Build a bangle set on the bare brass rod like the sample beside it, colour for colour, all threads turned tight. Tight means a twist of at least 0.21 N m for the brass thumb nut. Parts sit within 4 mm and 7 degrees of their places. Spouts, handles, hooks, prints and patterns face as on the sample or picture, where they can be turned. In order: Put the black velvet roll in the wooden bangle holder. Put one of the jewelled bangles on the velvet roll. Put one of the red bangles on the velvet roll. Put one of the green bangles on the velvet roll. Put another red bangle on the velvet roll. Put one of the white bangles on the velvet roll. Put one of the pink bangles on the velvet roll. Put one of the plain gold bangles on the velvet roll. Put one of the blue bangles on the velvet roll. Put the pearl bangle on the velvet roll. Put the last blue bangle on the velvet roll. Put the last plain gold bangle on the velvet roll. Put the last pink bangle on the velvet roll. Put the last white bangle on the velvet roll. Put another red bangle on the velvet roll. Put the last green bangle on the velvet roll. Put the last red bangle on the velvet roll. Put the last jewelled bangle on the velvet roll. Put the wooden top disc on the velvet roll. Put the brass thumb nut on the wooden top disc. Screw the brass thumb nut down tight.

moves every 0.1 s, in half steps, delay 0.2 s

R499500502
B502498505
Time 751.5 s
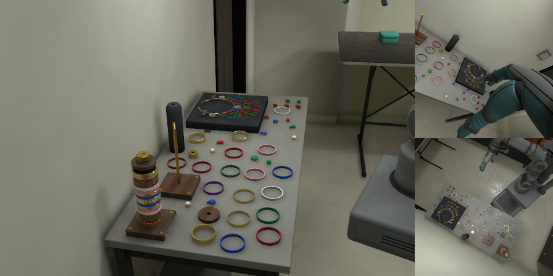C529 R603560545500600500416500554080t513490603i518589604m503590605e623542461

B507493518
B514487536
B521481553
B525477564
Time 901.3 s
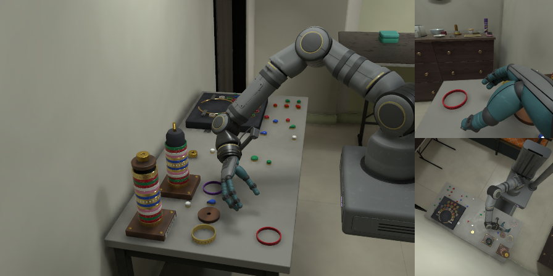C529 R523663466557567453443490418068t513499604i517580605m503580606e566584520

R517514455500484500500
R508508477
hold
hold
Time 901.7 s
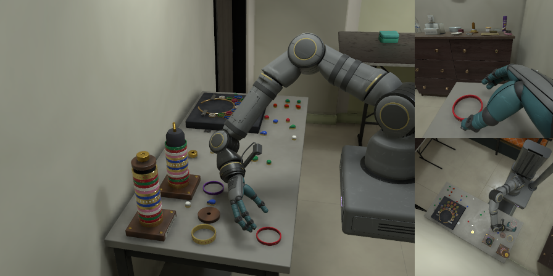C529 R527667456562567460454490412068t513499604i517580605m503580606e561586516

hold
R510506494
R522516487
R530528483
R530534483
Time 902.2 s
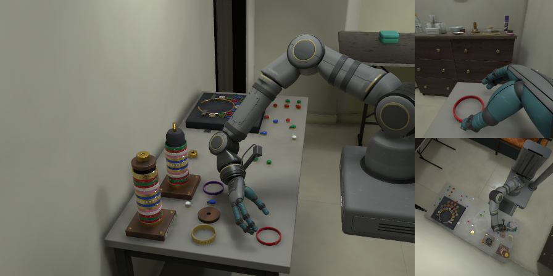C529 R528668455562567460454490412068t513499604i517580605m503580606e561586516

R520530487
R512522493t500503500i500497500m500498500
R505514497t500505500i500494500m500492500
Rt500505500m500491500
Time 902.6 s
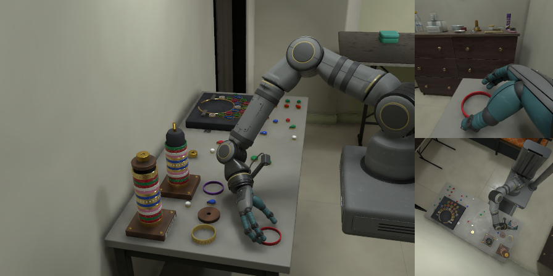C529 R532673452562567460454490412068t513499604i517580605m503580606e561589517

Rt500505500i500494500m500495500
Rt499505500m500495500
Rt499505500i500497500
Rm500498499
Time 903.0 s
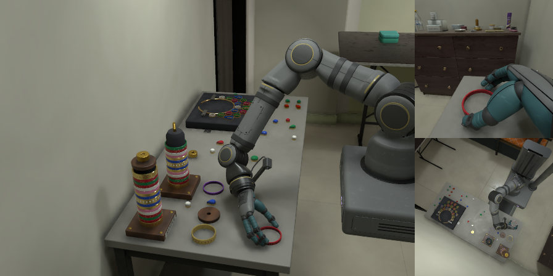C529 R533674452562567460454490412056t514504604i517572605m504574606e561589517

Rt499506500i500497500
Rm499497499
R499498502t499507500i500496500m499496500
R499494502m500495500
R497482503500506500500m500494500
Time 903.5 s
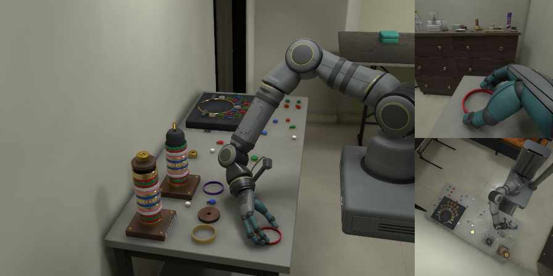C529 R533674452562567460454490412053t514506604i517569605m504574605e561589517

R494464507498512499500i500498500
R484432519498524499500
R472404532500534500500
R460388545500540500500
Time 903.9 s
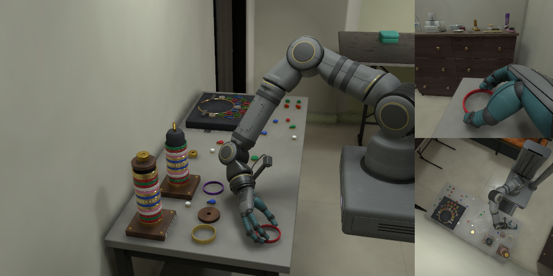C529 R532670453561567457450490414051t513507605i517566605m503574605e564585518

R451386555500542500500
R442392561498544499500
R436396567498544499500
R433404571498544499500
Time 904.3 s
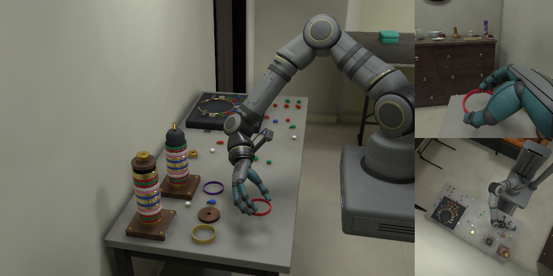C529 R524652460549567444431490428050t513507605i517566605m503574605e576571520

R429408576500544500500
R425414577500544500500
R422418578500544500500
R420426579498544499500
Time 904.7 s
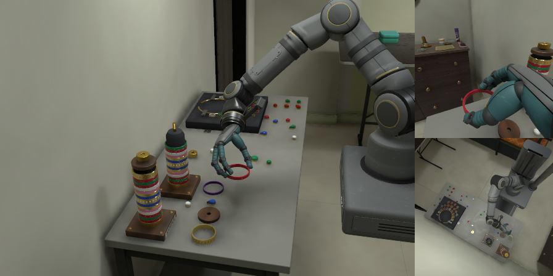C529 R512635472532567433414490449050t513507605i517565605m503574605e583563518

R417432583498544499500
R413442588500544500500
R411454589500544500500
R411472587500542500500
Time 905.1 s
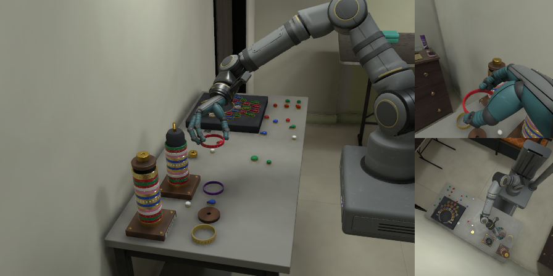C529 R497622486514567427404490473050t513507605i517565605m503574605e584562517

R417490581499540502500
R432508564499532502500
R450516546499524502500
R472516527500514500500
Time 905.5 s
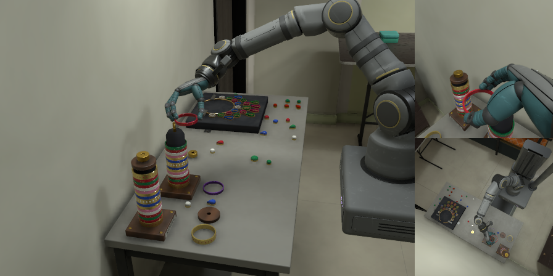C529 R481617501495567426400490498050t513507605i517565605m503574605e580565518

hold
hold
hold
R500516500
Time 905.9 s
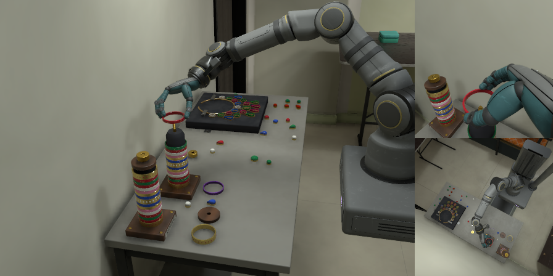C529 R476619505489567426401490506050t513507605i517565605m503574605e578568519

R502534499
R502556499
R502566501
R500564500
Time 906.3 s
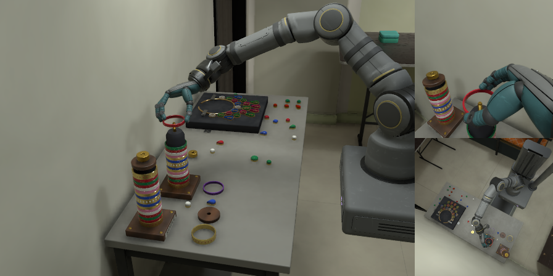C529 R476624505489567426401490506050t513507605i517565605m503574605e578569520

R500556500
R500538500
R500526500t499504500m500496500
R499516502t500502500m500499500
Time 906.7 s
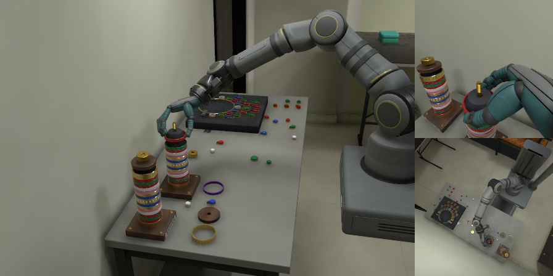C529 R476634505489566426401490506051t513507605i518567605m503574605e576574523

R501512502t500499500i499497500m500501500
Rt500498500i499498500m500501500
R502502501t500498500i499500500m500502500
Rt500497500i499500500m500502500
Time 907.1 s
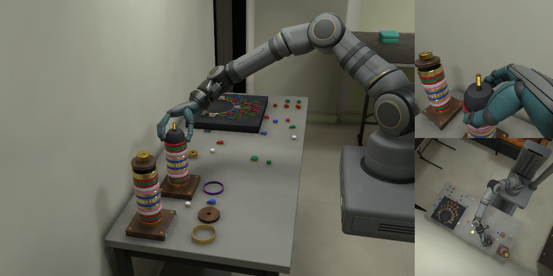C529 R476636505489567426401490506054t513505605i518569605m503575605e575575523

Rt500495500i499505500m500505500
Rt500495500i500512500m500505500
Ri500512499m500503500
R500496500t499498500i501506500m500500499
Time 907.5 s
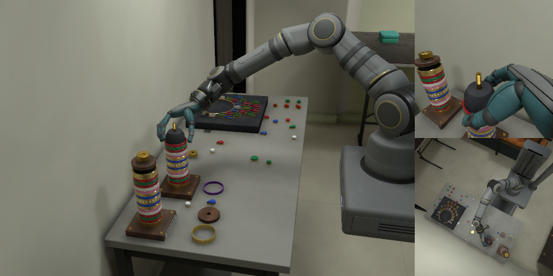C529 R476637505489567426401490506063t513501605i517575606m503580605e575575523

R499482496500498500500m500499500
R497466487500494500500i500498500
R498444462500488500500
R502436434500482500500
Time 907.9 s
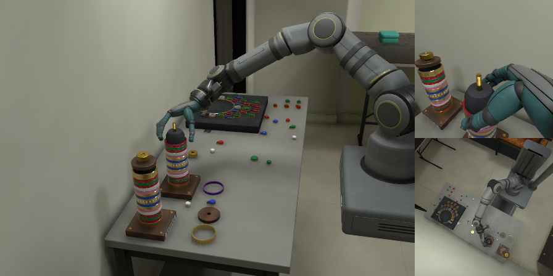C529 R476634504490567426401490505068t513499605i518580605m503580605e576574523

R512456406500478500500
R523492388500476500500
R533538389500476500500
R537566396500476500500
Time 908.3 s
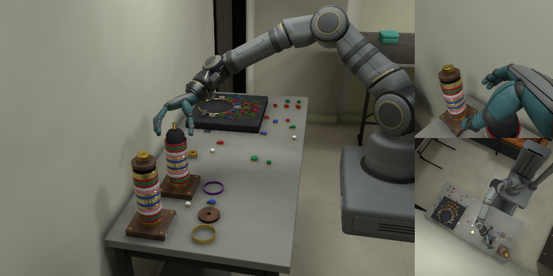C529 R478627490498567426401490493068t513499605i517579605m503580605e575569518

R537590411500476500500
R537600421500476500500
R536610431500476500500
R534612439500478500500
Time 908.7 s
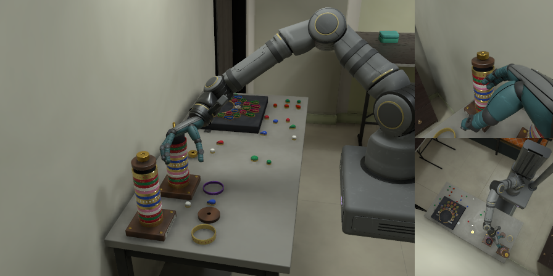C529 R485640473509567426403490479068t513499605i517579605m503580605e572574519

R529608448500478500500
R522596456500482500500
R517572469500486500500
R510548480500492500500
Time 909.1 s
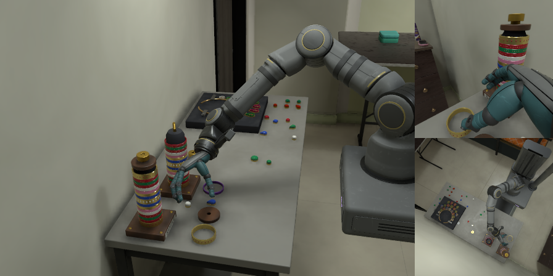C529 R490659463519567428406490466068t513499605i517579605m503580605e566585521

R505524491
R503510497500498500500
hold
hold
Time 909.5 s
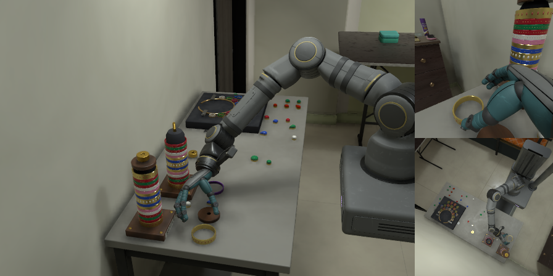C529 R492666461522567429408490463068t513499605i517579605m503580605e564590521

R499498502
hold
hold
R499498502
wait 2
R503506488
R507516475
R510526465
